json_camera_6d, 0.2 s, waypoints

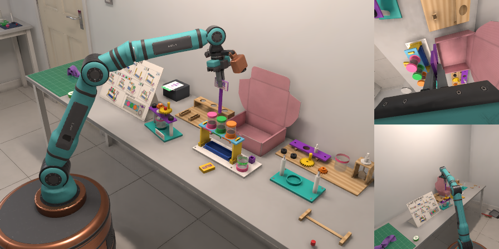R 158 -188 1778, 15 92 36, 72 -35 60, 5. Base. Camera 1838, 0 -86 -51
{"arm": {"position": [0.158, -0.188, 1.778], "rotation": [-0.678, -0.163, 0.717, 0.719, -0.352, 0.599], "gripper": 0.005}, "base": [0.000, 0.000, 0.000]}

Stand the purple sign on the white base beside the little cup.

{"arm": {"position": [0.226, -0.106, 1.682], "rotation": [-0.676, -0.161, 0.719, 0.720, -0.350, 0.599], "gripper": 0.000}, "base": [0.000, 0.000, 0.000]}
